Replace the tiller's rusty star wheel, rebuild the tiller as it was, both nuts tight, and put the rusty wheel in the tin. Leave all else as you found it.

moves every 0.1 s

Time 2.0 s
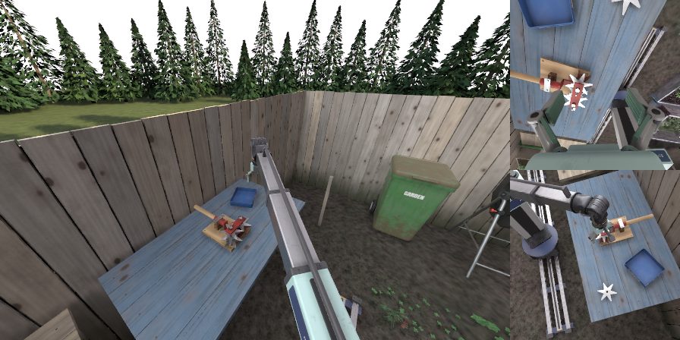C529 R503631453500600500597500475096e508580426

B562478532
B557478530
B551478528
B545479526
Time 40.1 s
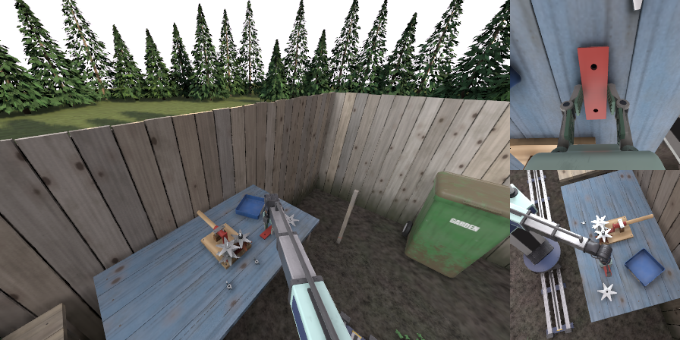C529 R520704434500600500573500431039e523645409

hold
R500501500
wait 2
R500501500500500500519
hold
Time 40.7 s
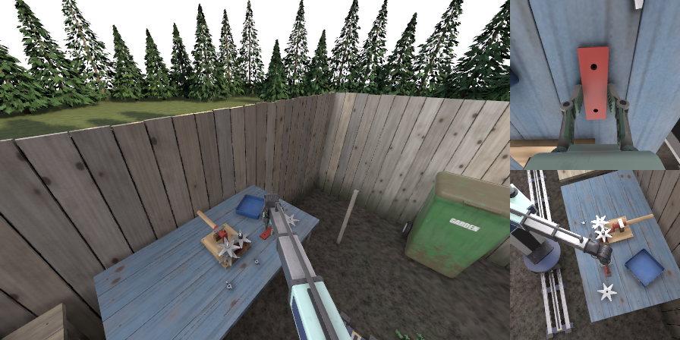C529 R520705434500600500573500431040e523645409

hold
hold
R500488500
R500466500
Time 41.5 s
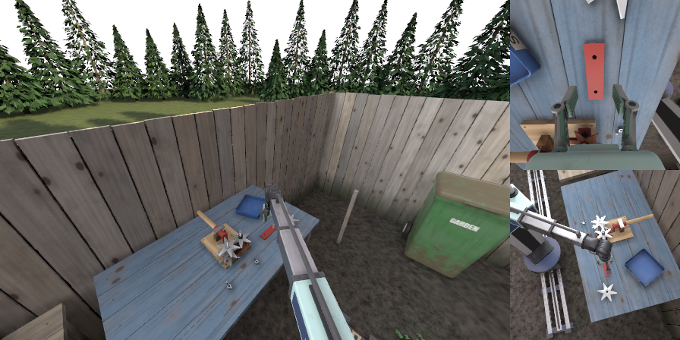C529 R520686434500600500573500432058e523629409

R474443479500480500500
R461459468500469500500
R451473460500460500500
R445483456500455500500
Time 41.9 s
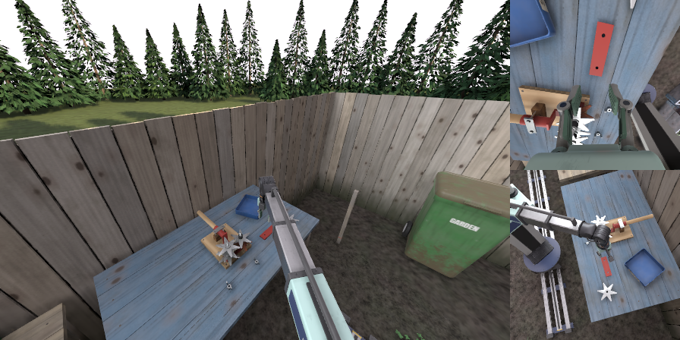C529 R510671426500600500589500454046e515616401

R443487454500453500500
R442489454499453500500
R442489454499453500500
R442488454500453500500
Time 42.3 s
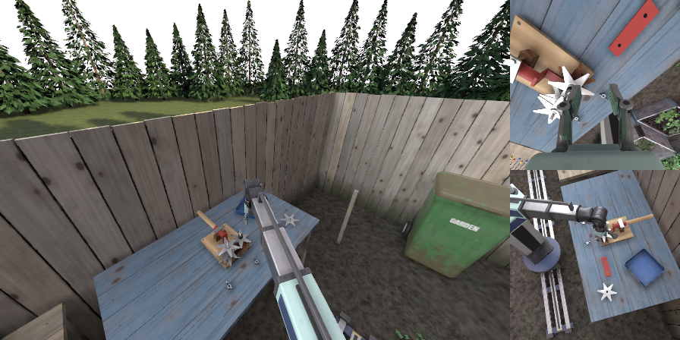C529 R492667412500600500600500502046e499613388

R442489453500453501500
R442489453500453501500
R445498456499455500500
R450513460500459500500
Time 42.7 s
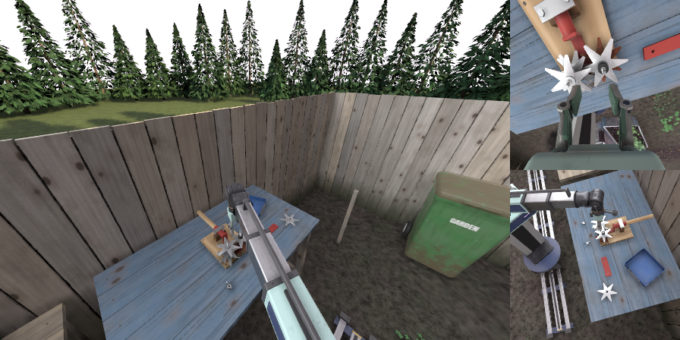C529 R475664397500600500587500550046e485610375

R461531469500468500500
R475547481
R488547491
R496534497
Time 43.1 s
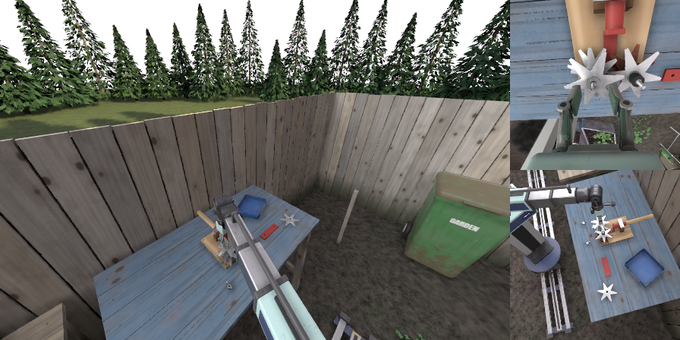C529 R465675390500600500570500571046e476620368

R499518499
hold
hold
R500501500500499500500
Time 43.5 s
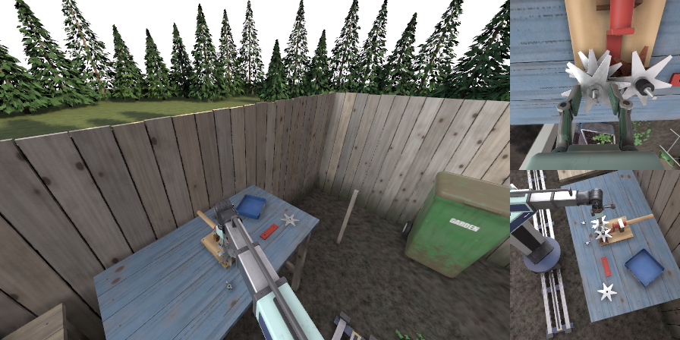C529 R464680389500600500570500572046e476624367

hold
hold
hold
R500500500500500500460
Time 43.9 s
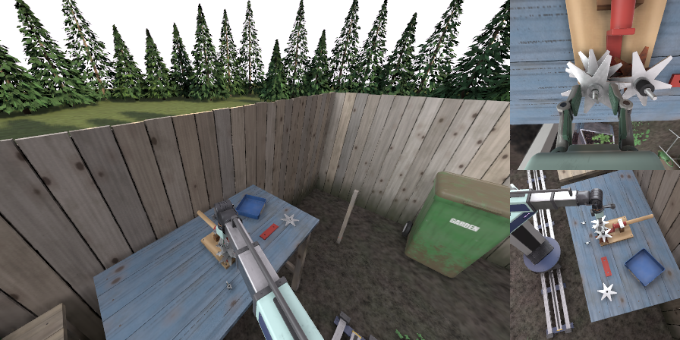C529 R464680389500600500569500572046e476624367

R500500500500500500460
R500500500500500500460
R500500500500500500461
hold
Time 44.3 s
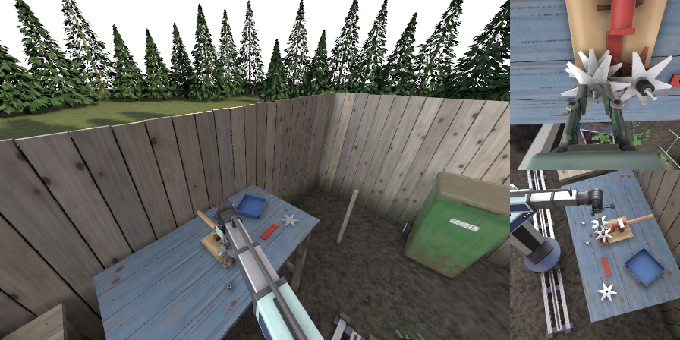C529 R464680389500600500569500572025e476624367

hold
R500491500
R500474500
R500457500
R500446500
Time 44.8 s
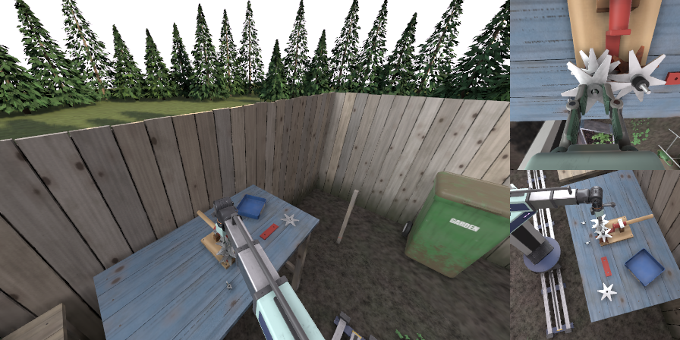C529 R464674389500600500569500572026e476619367

R491452500
R476469499
R461493497
R451516497
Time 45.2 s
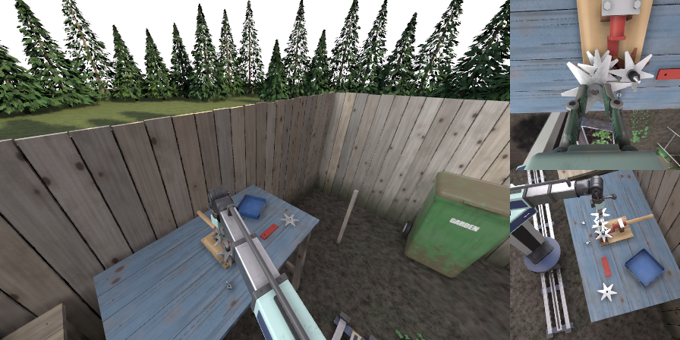C529 R459663389500600500569500573026e471609368

R448532497
R446541497
R446545497
R446545497
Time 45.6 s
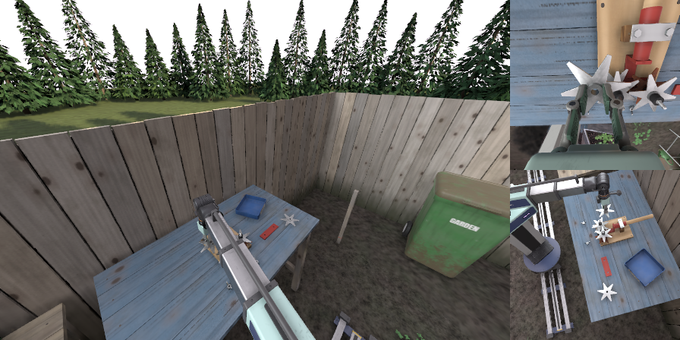C529 R443674388500600500569500572026e457619368

R447546497
R449547497
R454551497
R464556498
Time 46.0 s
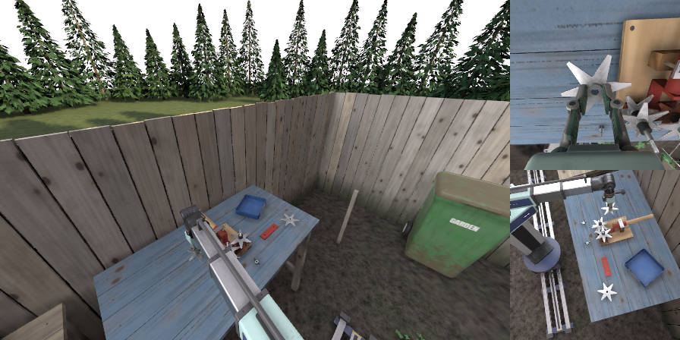C529 R427688388500600500569500573026e442631368

R476551498
R487536499
R494519499
hold
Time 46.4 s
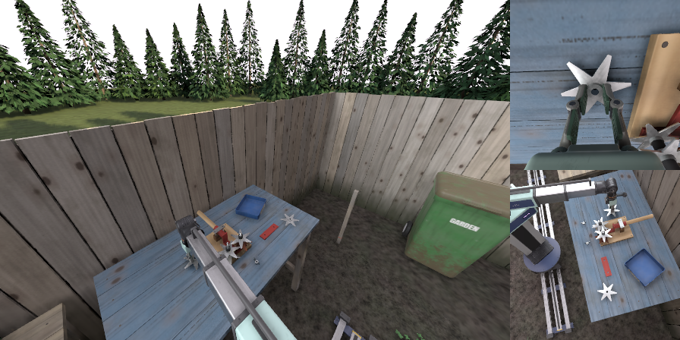C529 R421702387500600500569500573026e437643368

hold
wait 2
R500500500500500500520
hold
hold
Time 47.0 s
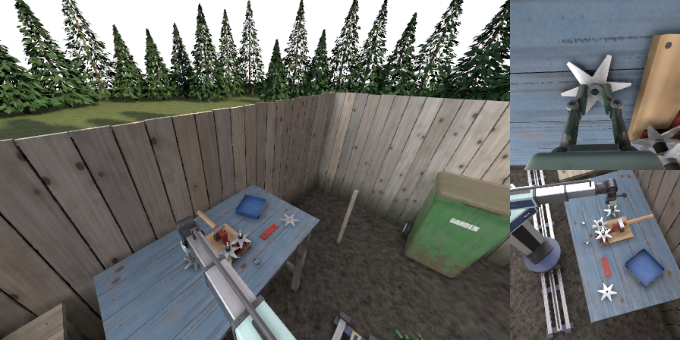C529 R420702387500600500569500572026e436643368

hold
hold
hold
R500488500
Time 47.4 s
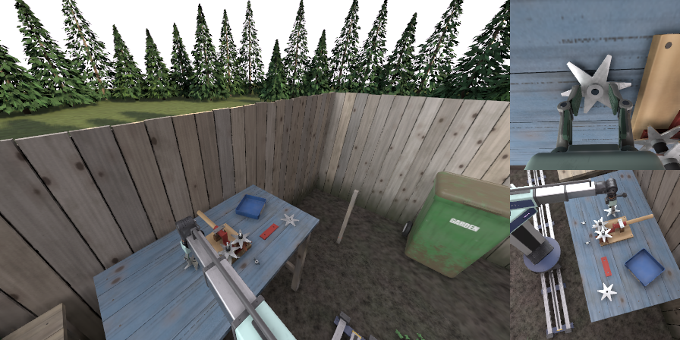C529 R420702387500600500569500572046e436643368

R500467500
R500446500
R501433500
R507430502500500500496
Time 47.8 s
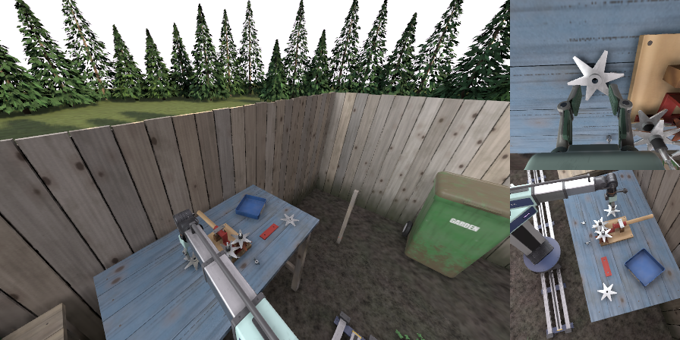C529 R420690387500600500569500572046e436632368

R517433505
R533443510
R548457514
R559470518
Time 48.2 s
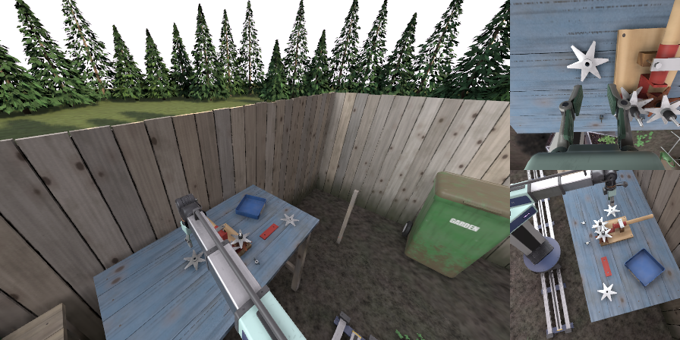C529 R428671390500600500569500572042e444616370

R566477520
R568481521
R569482521
R569483520
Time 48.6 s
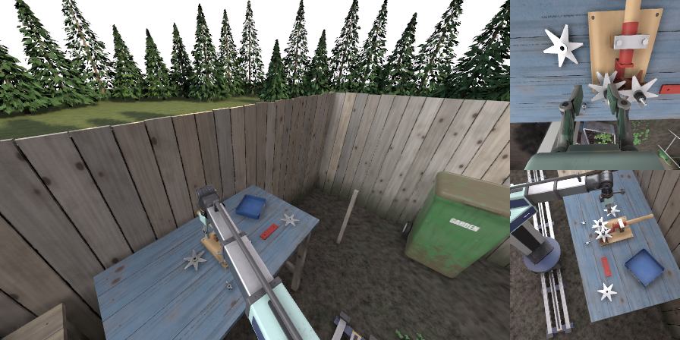C529 R449664396500600500569500572042e462610375

R569483520
R568489520
R566500520
R554518516
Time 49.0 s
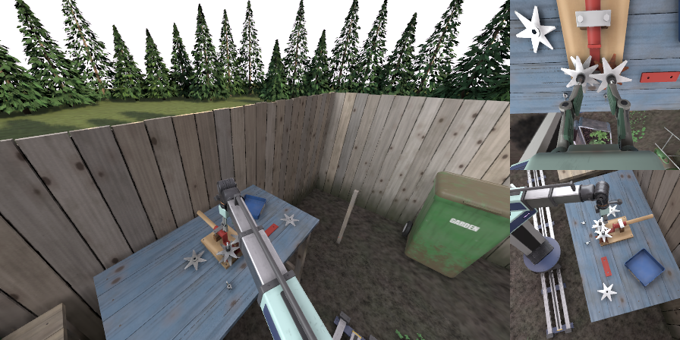C529 R470660402499600500569500572042e480607380

R536537511
R518550506
R507558502
R502551501
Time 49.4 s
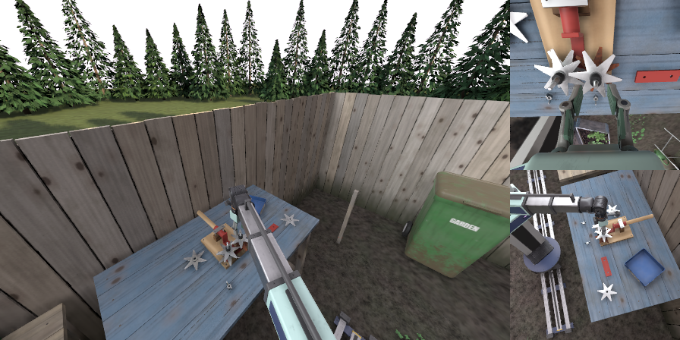C529 R479673405500600500569500572042e488618382

R501536500
R500519500
hold
hold
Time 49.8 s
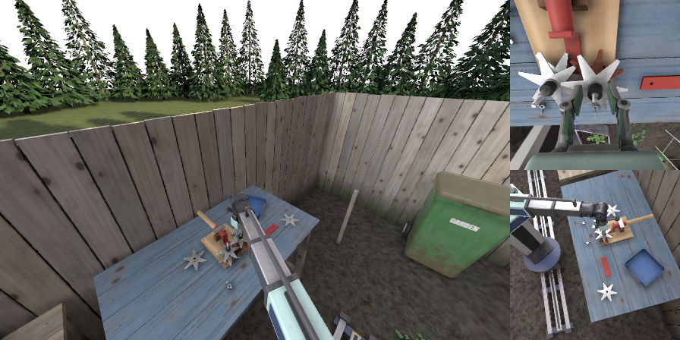C529 R479682405500600500569500572042e488626382

hold
hold
R500500500500500500460
hold
hold
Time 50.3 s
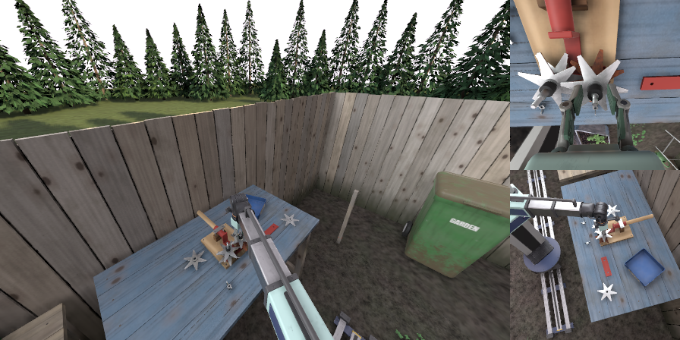C529 R479682405500600500569500572036e488626381

hold
hold
hold
R500497500
R500482500
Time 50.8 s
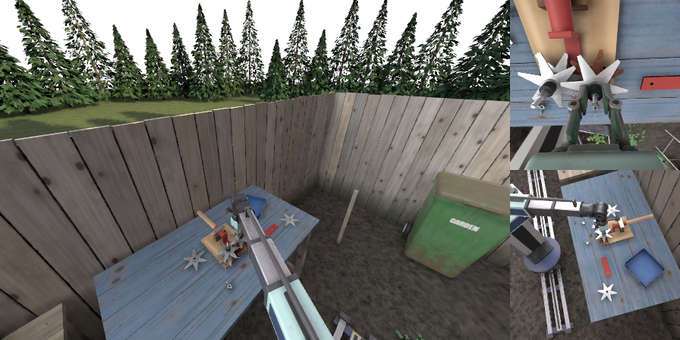C529 R479682405500600500569500572023e488626381

R500464500
R501449500
R505445499
R519462499499501500500
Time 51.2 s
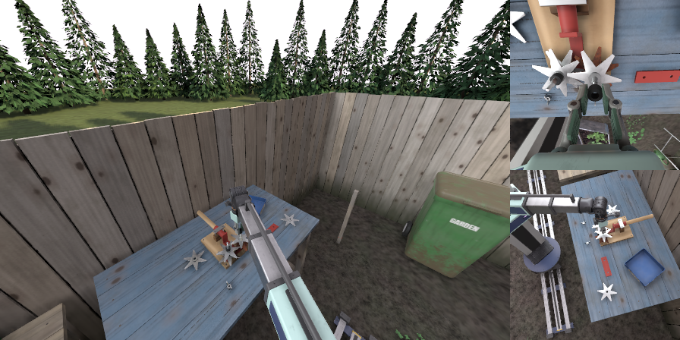C529 R479669405500600501569500572023e488615381

R536484498
R548511497
R554530497500500500500
R551544496
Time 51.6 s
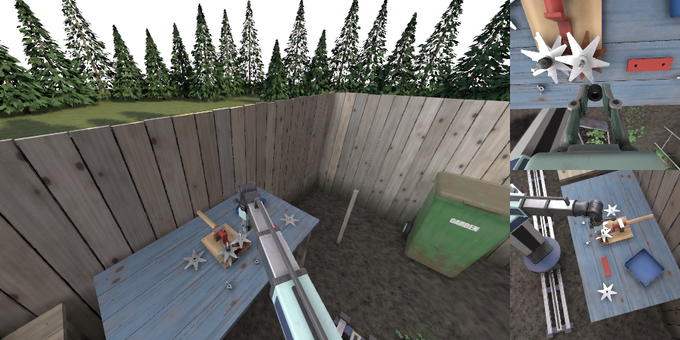C529 R491668404500600499569501572023e499614381

R546552497
R535560497
R523566498
R512570499
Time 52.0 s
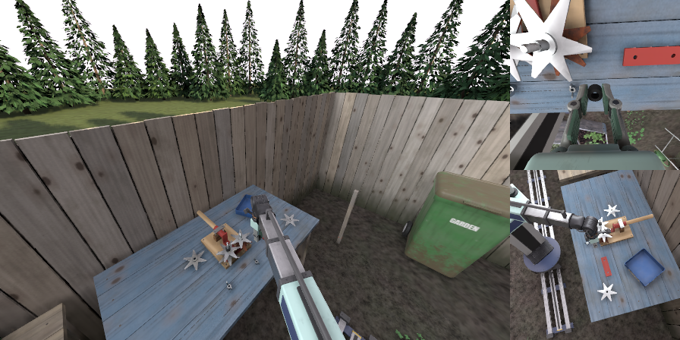C529 R504686403500600500569500572023e510629379

R505568499
R502552500
R500532500
R500514500
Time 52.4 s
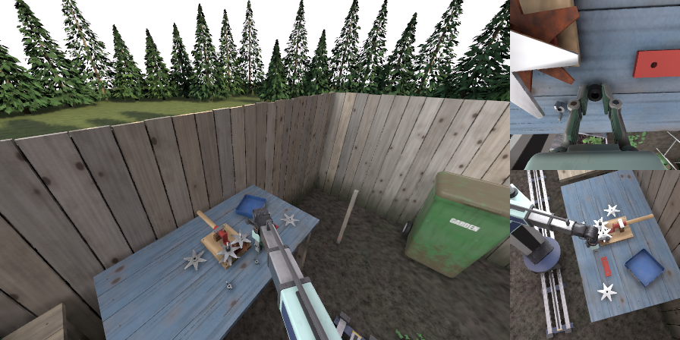C529 R505703403500600500569500572023e511644379

hold
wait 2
R500501500500500500519
hold
hold
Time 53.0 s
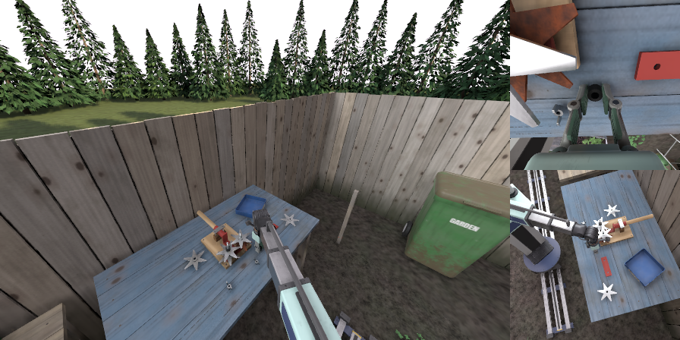C529 R505705403500600500569500572024e511645379

hold
hold
hold
R500488500500500500504
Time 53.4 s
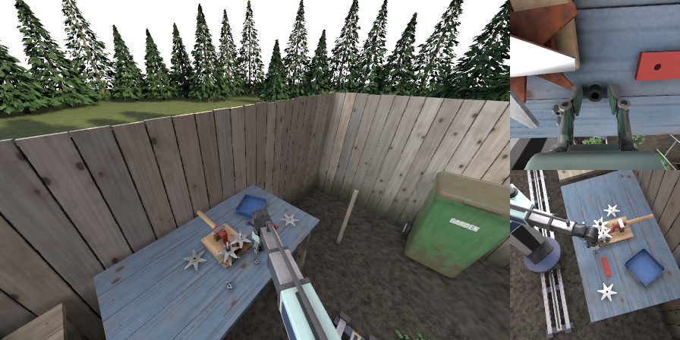C529 R505705403500600500569500572042e511645379

R500468500
R500449500
R500438500
R496434500
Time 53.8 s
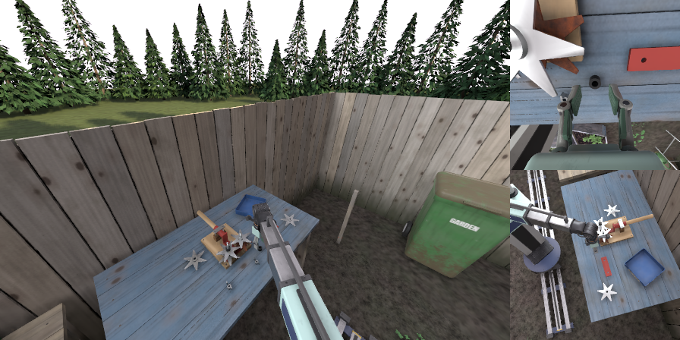C529 R505693403500600500569500572046e511635379

R488435501
R475440501
R461449502
R448460503
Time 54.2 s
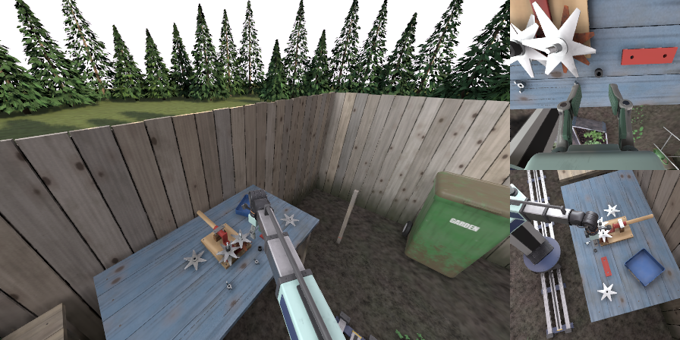C529 R499674403500600500569500572046e506619379

R441470504
R444489503
R457514502
R473537501
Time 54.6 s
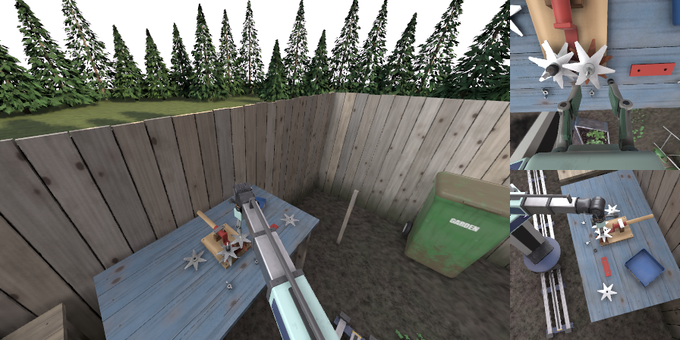C529 R482668405500600500569500572046e491614381

R486550501
R494547500
R498533500
hold
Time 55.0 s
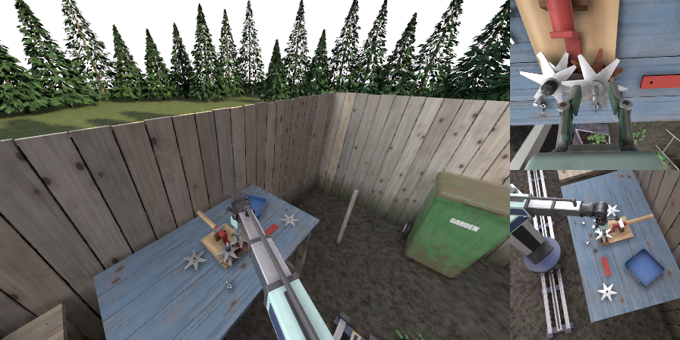C529 R479682405500600500569500572046e488626381

R500508500
hold
hold
hold
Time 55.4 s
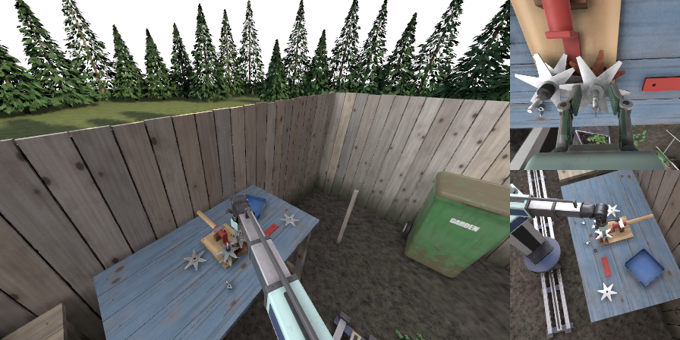C529 R479684405500600500569500572046e488628381

hold
R500499500500500500460
R500499500500500500460
R500499500500500500460
R500500500500500500460
R500500500500500500472
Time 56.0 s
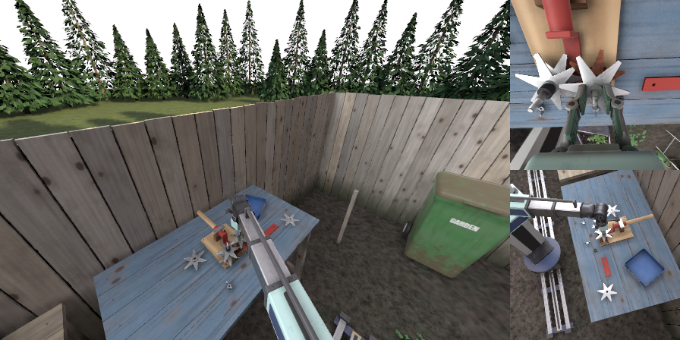C529 R479684405500600500569500572027e488627381

hold
R500490500
R500472500
R500454500
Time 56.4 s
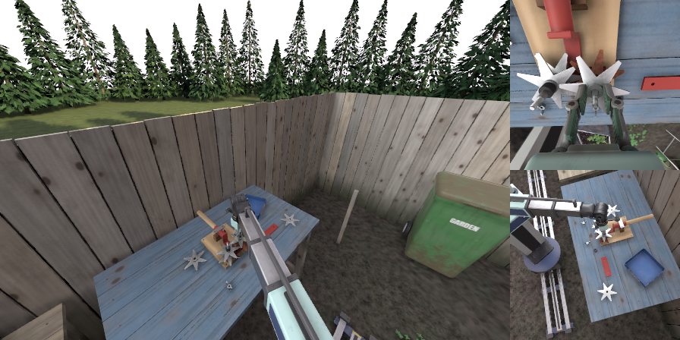C529 R479681405500600500569500572027e488625381

R500443500
R501439503
R503440509
R507458520
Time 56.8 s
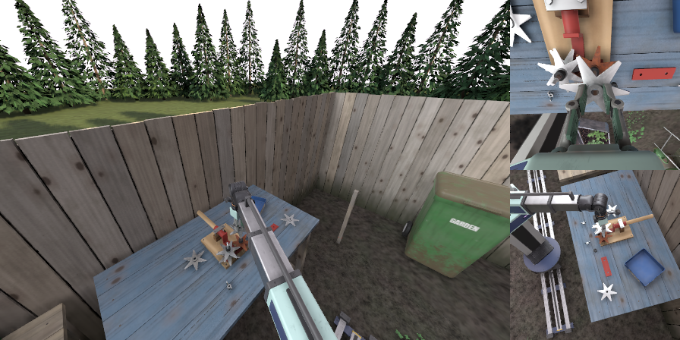C529 R479664406500600500569500572027e488610382

R512489533
R515520544
R517541551
R517549552
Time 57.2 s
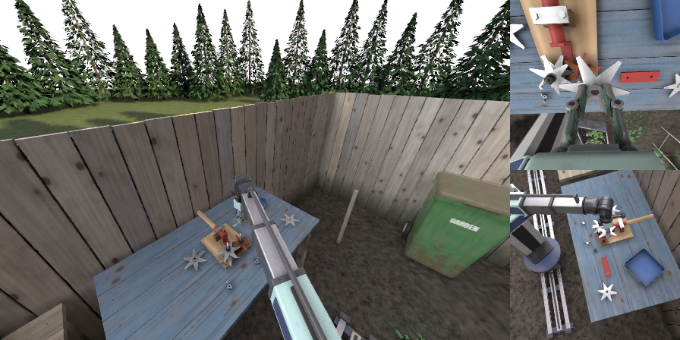C529 R483664417500600500569500572027e491610394

R517552552
R517555549
R515559544500500500500
R512564534
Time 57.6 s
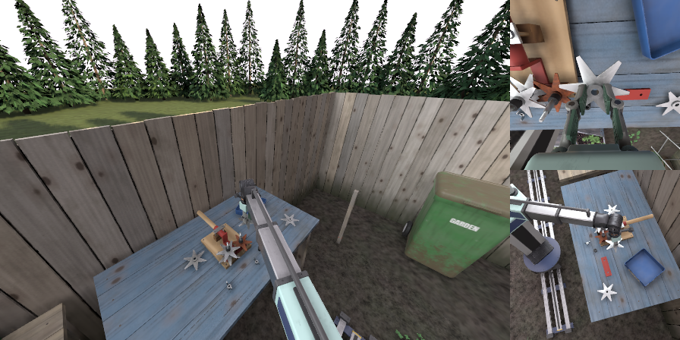C529 R488681432500600500569500572027e495625409

R507569522
R503561511
R501543504
R501522501
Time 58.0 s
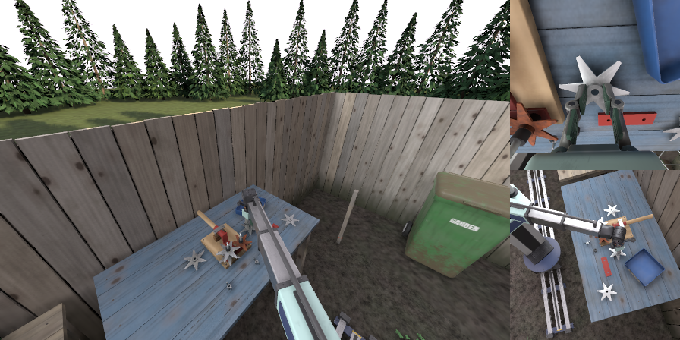C529 R490700438500600499569500572027e497642414

hold
hold
hold
R500501500500500500519
hold
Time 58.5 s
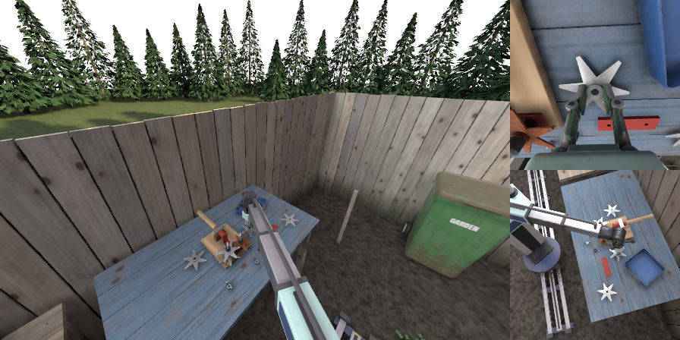C529 R490702438500600500569500572027e497644414

hold
hold
hold
hold
R500488500
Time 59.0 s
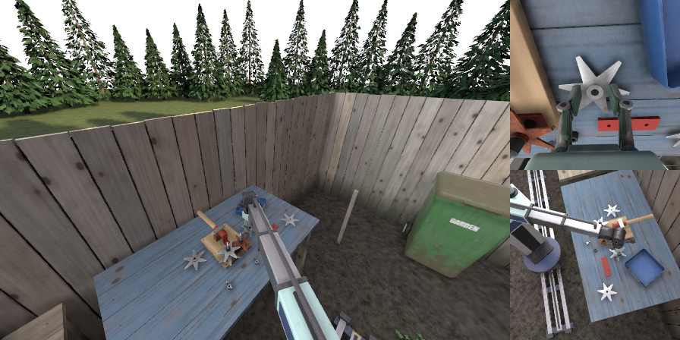C529 R490703438500600500569500572046e497644414

R500468500
R500447500
R500435500
R498431495500500500496
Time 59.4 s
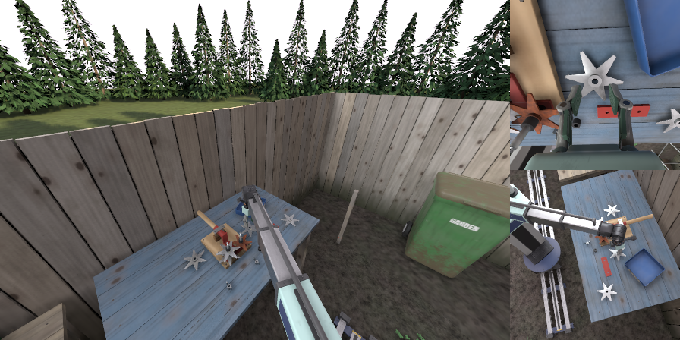C529 R490690438500600500569500572046e497633414

R493433486
R486443473
R478456458
R473469447
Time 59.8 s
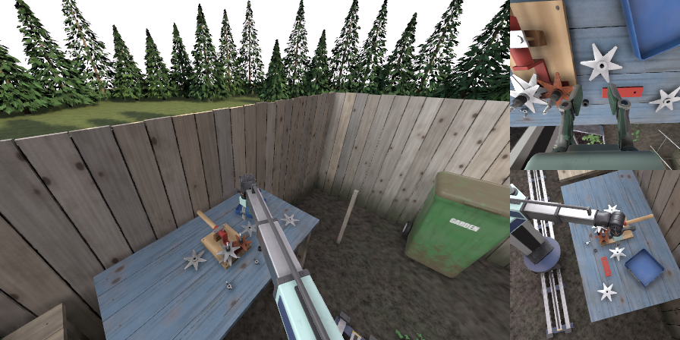C529 R487671432500600500569500572042e494616408

R469477441
R468481439
R467482438
R467482438
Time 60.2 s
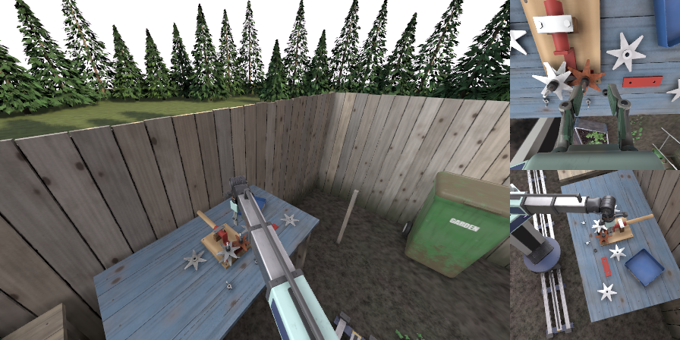C529 R477664413500600500569500572042e486611390

R468483437
R470494442
R473513449
R480532462
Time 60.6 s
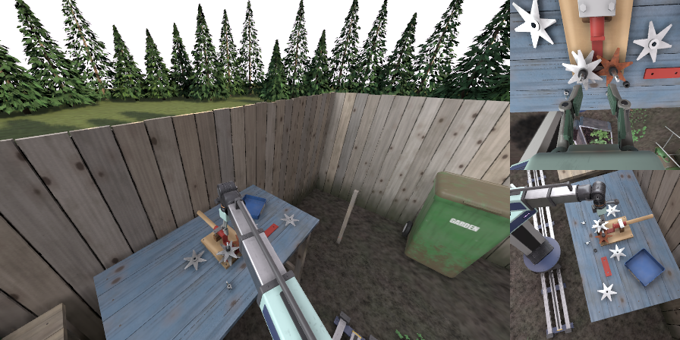C529 R467662395500600500569500572042e478608373

R488547477
R494554489
R498558496
R499550499
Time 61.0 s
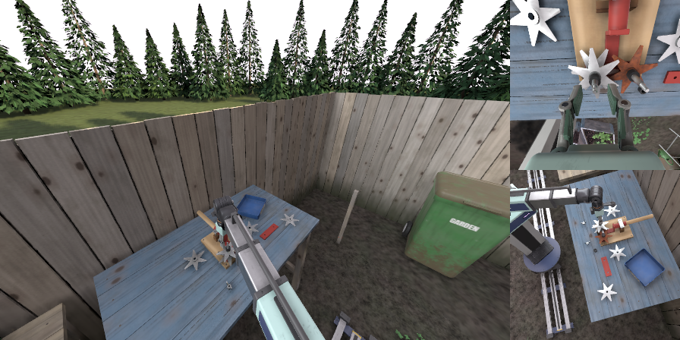C529 R464677389500600500569500572042e476622367

R500534499
R500518500
hold
hold
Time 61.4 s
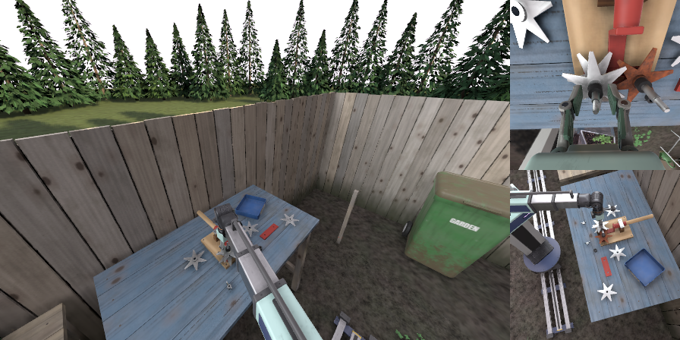C529 R464686389500600500569500572042e476629367

hold
hold
R500500500500500500460
R500500500500500500460
R500500500500500500460
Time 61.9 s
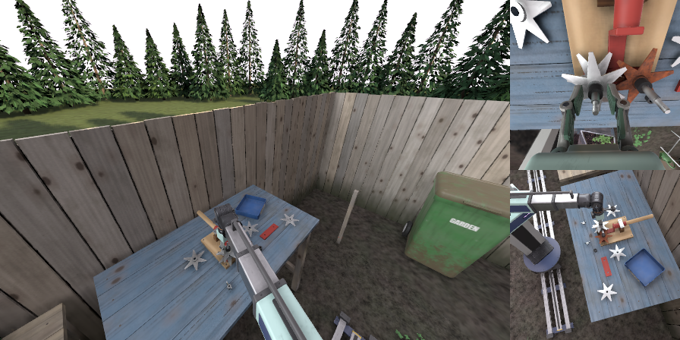C529 R464686389500600500569500572033e476629367

R500500500500500500460
hold
hold
R500497500
R500483500
